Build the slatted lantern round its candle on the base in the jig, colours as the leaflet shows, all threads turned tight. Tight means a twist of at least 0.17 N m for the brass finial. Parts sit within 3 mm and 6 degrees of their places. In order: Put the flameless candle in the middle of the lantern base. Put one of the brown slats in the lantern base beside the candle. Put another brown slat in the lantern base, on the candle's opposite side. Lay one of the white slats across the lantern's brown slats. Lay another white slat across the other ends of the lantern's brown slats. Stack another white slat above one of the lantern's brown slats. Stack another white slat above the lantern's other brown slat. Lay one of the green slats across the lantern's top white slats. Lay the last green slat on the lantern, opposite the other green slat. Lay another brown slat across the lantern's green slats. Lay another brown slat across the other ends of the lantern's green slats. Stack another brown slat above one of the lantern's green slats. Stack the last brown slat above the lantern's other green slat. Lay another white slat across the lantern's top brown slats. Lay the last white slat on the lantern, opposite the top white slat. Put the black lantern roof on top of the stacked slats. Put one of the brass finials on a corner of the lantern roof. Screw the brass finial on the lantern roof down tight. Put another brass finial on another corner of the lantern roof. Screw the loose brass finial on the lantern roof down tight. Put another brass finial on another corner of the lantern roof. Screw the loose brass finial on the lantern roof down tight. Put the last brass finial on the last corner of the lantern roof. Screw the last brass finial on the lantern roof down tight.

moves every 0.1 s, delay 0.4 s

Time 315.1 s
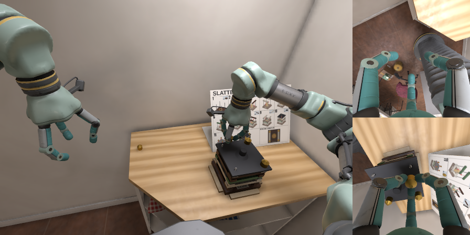C537 R549605359500600500551500586019t500482646i515508646m485509646e608563324 L434571322500600500593500536064t500540647i535480647m465480647e383522274

R499499499500500500500
R498499499
R495500499i493494497m507494497
R494500498
R493500498
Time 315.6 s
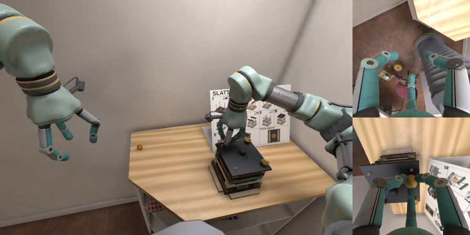C537 R548607360500600500542500591019t500482646i515508646m485509646e607564324 L434571322500600500593500536064t500540647i535480647m465480647e383522274

R493500499
R493500499
R494501499
R496503499
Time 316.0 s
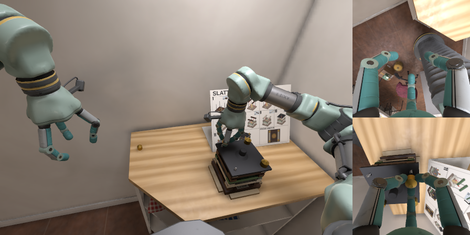C537 R547608360500600500541500591019t500482646i516508646m485509646e606564325 L434571322500600500593500536064t500540647i535480647m465480647e383522274

R498505498
R500505498
R500505498
R500506499
